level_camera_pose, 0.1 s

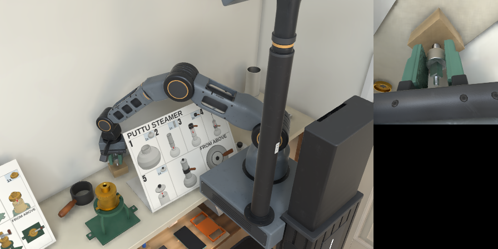R -296 973 1084, 1 100 0, -100 1 -3, 25. Base. Camera 1040, -1 60 80, 100 2 0
R426743521501600500400501497025 B500500500

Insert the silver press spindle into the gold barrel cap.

R426733519501600500401501486000
